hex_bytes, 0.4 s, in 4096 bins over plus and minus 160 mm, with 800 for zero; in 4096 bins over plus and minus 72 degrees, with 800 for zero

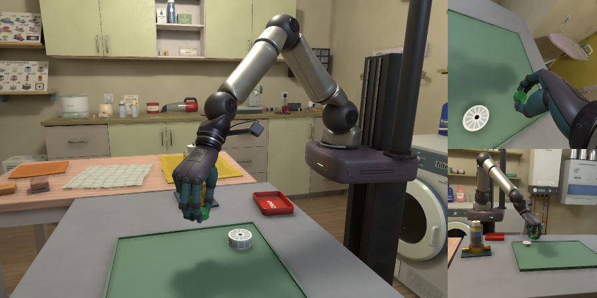R -48 263 560, 1 100 0, -48 0 -87, 24, tips 15 27 124, 24 66 125, 6 66 125, -10 43 56, -22 42 51. Base. Camera 1187, 0 22 97, 100 0 0

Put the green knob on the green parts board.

92797FA3B7FE8067D1E74800800800800800800800800800800800800800800800800800800
